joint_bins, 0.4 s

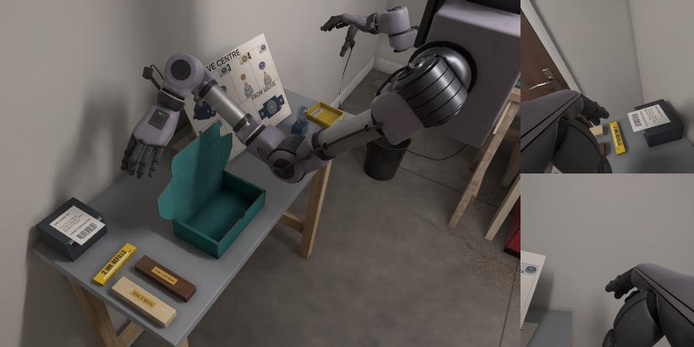R joints -36 73 131 -14 -44 112, 454 -378 254, 48 21 -85, 83 -42 37, 96, tips 15 -12 123, 26 105 124, 5 106 125, -16 106 122, -40 102 103. L joints 37 5 83 -36 -106 89, 583 423 252, 29 5 -96, 19 -98 0, 96, tips 15 12 123, 26 -105 124, 5 -106 125, -16 -106 122, -40 -102 103. Torso joints 724. Base. Camera -33 950 945, 35 -63 -69, -85 -53 5

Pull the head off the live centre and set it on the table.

122 137 127 120 128 144 255 128 128 128 128 128 128 128 128 128 128 128 128 128 128 128 128 129 128 128 128 128 255 128 128 128 128 128 128 128 128 128 128 128 128 128 128 128 128 126 136 128
